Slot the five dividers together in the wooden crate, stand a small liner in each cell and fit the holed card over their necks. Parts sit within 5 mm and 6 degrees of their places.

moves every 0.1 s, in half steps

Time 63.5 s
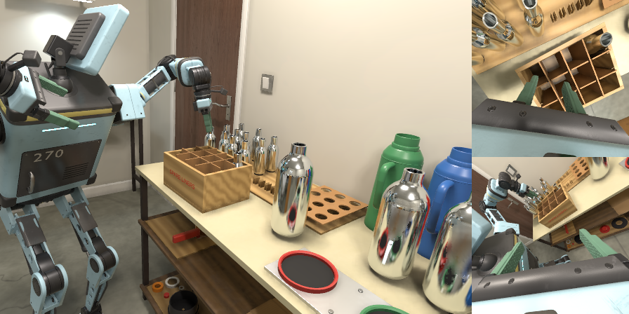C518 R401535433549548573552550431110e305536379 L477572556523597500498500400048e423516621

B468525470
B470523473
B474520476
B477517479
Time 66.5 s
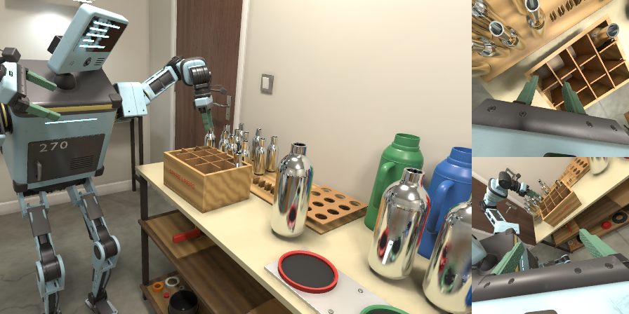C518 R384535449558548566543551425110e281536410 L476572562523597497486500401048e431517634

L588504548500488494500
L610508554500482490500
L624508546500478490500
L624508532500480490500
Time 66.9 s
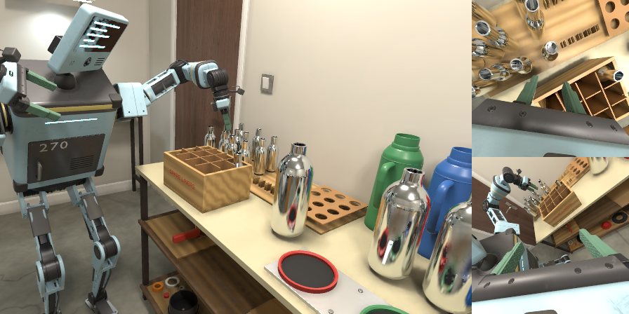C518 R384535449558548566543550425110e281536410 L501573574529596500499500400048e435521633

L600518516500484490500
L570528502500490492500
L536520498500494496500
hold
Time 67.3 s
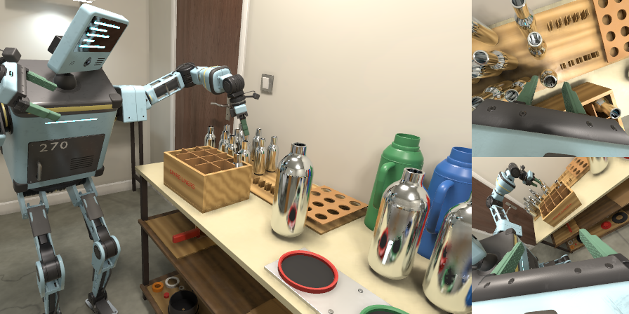C518 R384535449558548566543551425110e281536410 L517578576533595503508500400048e443523627

hold
hold
hold
hold
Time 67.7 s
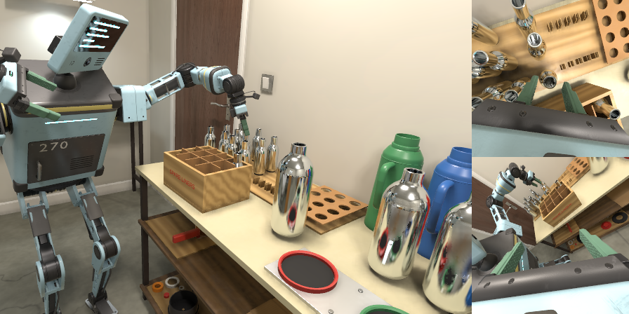C518 R384535449558548566543551425110e281535410 L517578576533594503508500400048e443523627

L502528498
L504554496500502498500
L504564496e510520502
L502558498e508516500
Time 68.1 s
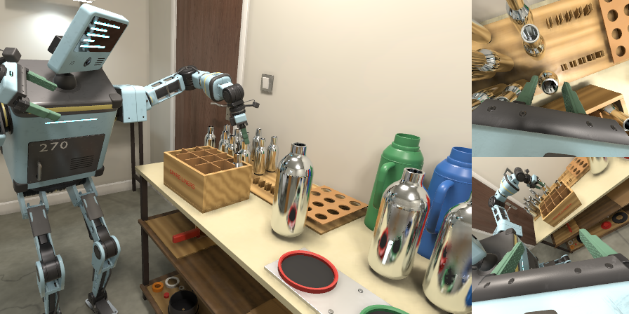C518 R384535449558548566543551425110e281535410 L517588575534594503507500400048e444526628

L500538498
L500518500500500500472
L500504500
hold
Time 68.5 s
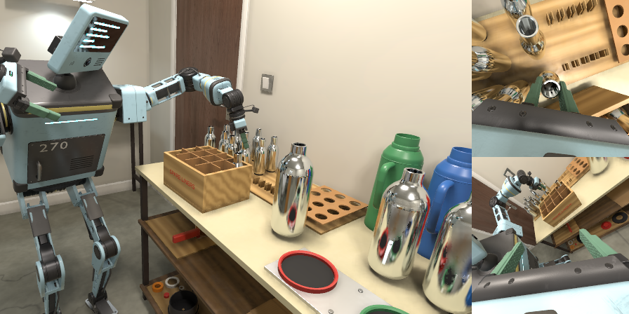C518 R384535449558548566543551425110e281536410 L517592575534594503507500400032e445528628

hold
L500494498
L500468496
L498434494498502500500
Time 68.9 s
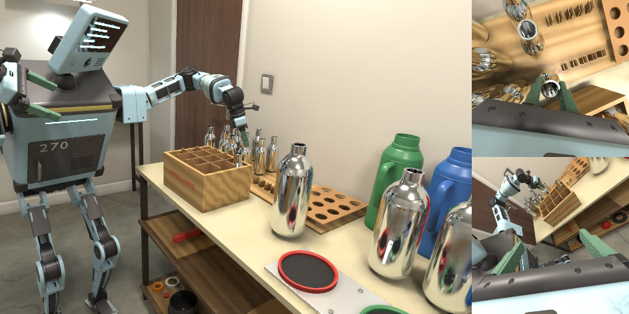C518 R385535449558548566543551425110e281536410 L517588574534594502507500400031e445527628

L492404484500512500500
L488388470500524500500
L482384454500534500500
L478392442500540500500
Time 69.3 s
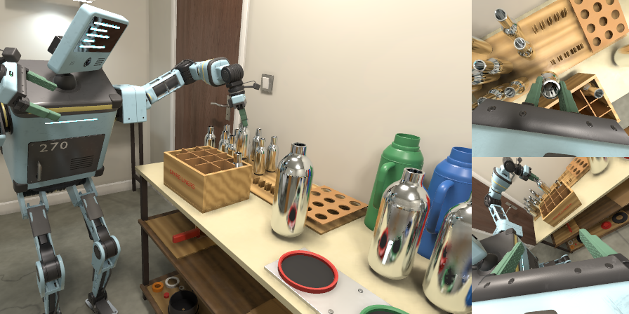C518 R384535449558548566543551425110e281536410 L514564566533594495487500401031e442520625

L474400432500540498500
L470408422500540498500
L466422410500542500500
L460438398500542500500
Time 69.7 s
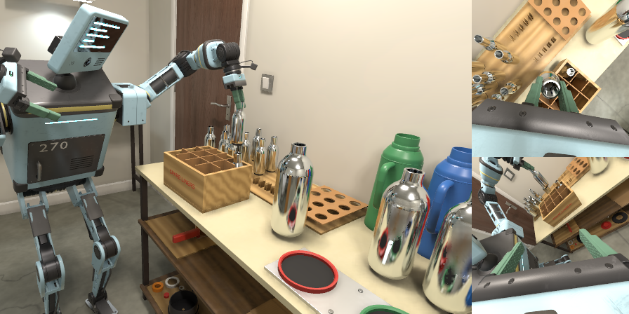C518 R384535449558548566543550425110e281536410 L508547551531594487460500408031e442510616

L458460390500542500500
L454478386500542500500
L456506388500540500500
L460530398498536500500e512488450
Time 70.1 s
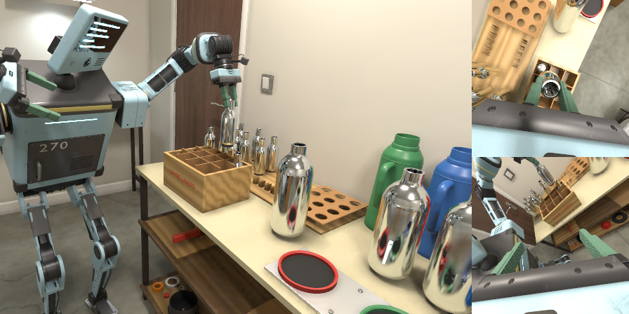C518 R384535449558548566543550425110e281536410 L497543523524594478431500428031e444504602

L472548430498522500500
L486552466
L496538488
L500520496
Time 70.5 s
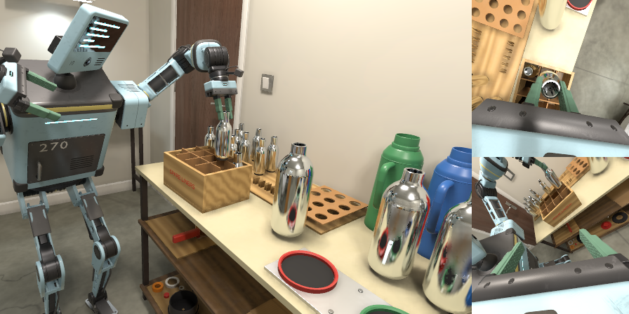C518 R384535449558548566543551425110e281535410 L494552516523594475427500432031e446504598

hold
hold
hold
hold
L502506498500500498500
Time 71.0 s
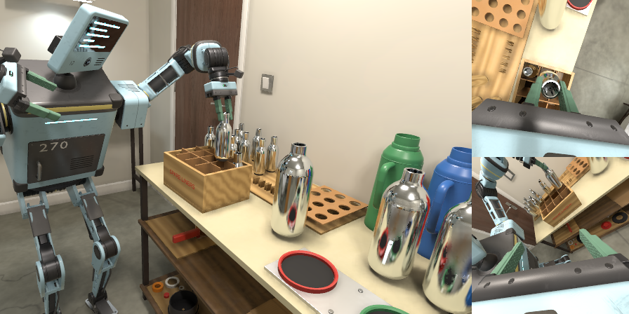C518 R384535449558548566543551425110e281535410 L494553516523594475427500432031e446505598

L504516494500500496500
L502532494
L500552498
L502580500
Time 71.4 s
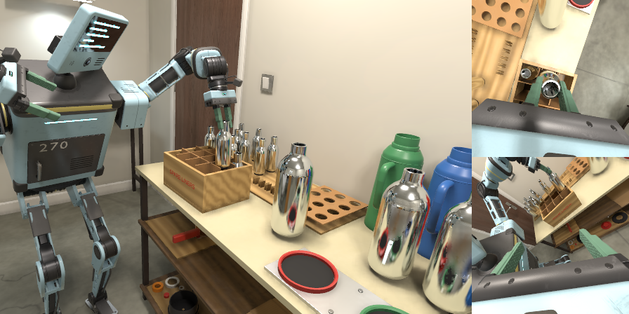C518 R384535449558548566543551425110e281535410 L495562515524594475427501432031e447506598

L502602500
L502608500
L500602500
L498582500
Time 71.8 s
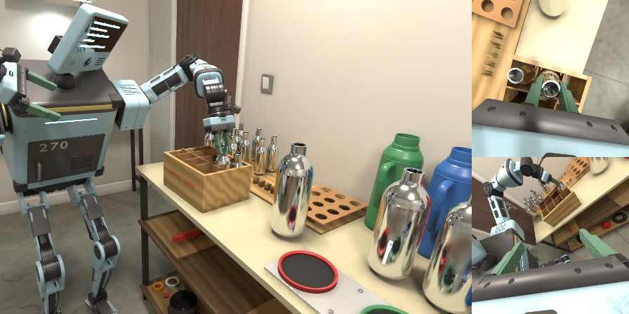C518 R384535449558548566543551425110e281535410 L495585515524594475427501432031e452512598

L500558500
L500536500
L500520500
hold
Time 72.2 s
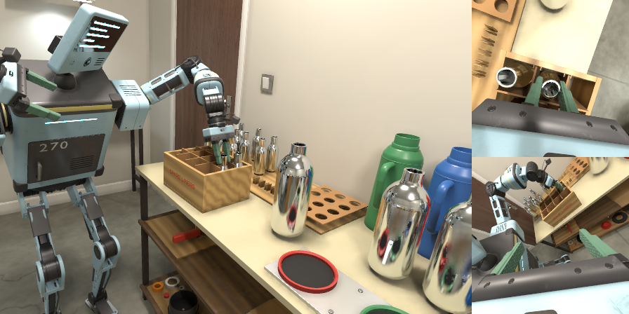C518 R384535449558548566543551425110e281535410 L495592515524594475427501432031e454515596

hold
L500502500500500500517
hold
hold
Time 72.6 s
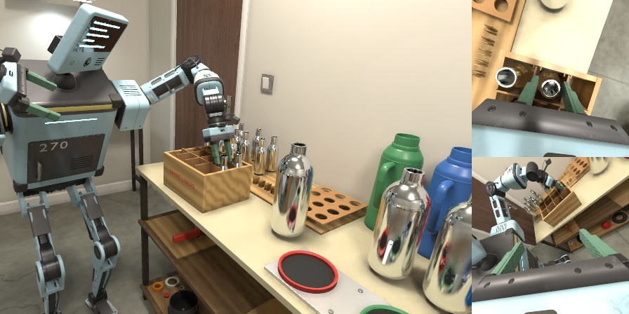C518 R384535449558548566543551425110e281535410 L495592515524594475427501432048e454515596

hold
L500494500
L500468502
L502438508500498500500
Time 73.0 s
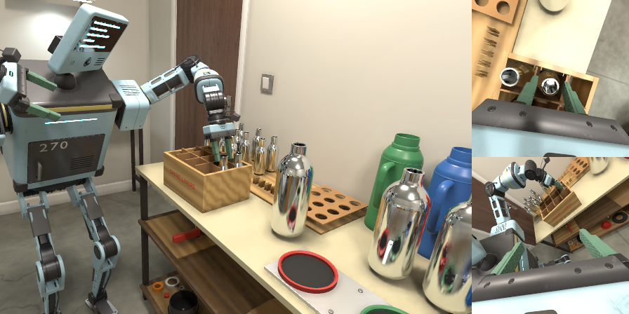C518 R384535449558548566543551425110e281536410 L495587515524594475427501432048e454514597

L514426540500490500500
L528432574500482500500e474492558
L538462602500472500500
L546490616500464500500
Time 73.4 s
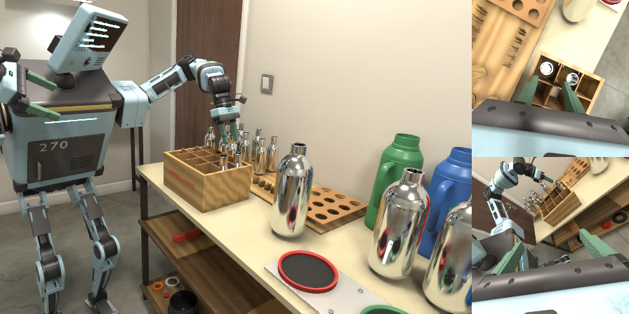C518 R384535449558548566543551425110e280535410 L500576529528594478436501423048e449513609

L550504622500460500500
L550506624500460500500
L550506624500462500500e480532556
L554504622500462500500e480524544
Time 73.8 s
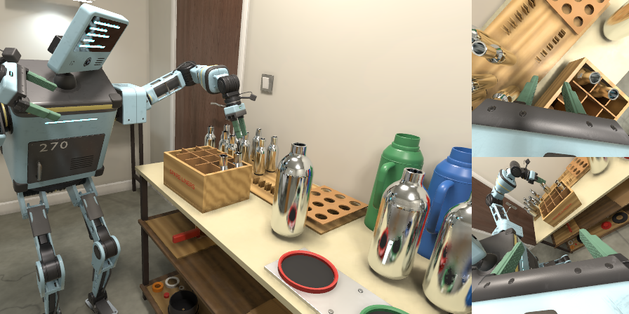C518 R384535449558548566543551425110e280536410 L513577559533593487464500407048e445521624

L558502620502462500500e484518532
L562498618502462500500e490514522
L572492610500464500500e502508504
L578490596500466500500
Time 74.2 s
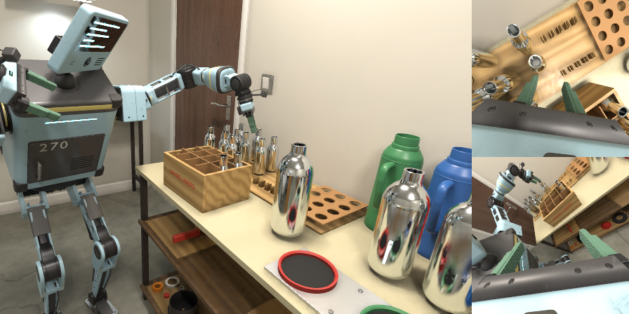C518 R384535449558548566543550425110e280535410 L527575584535594496491499400048e443525628

L570504564502474500500
L556516534502484500500
L532514514502492498500
L510506504
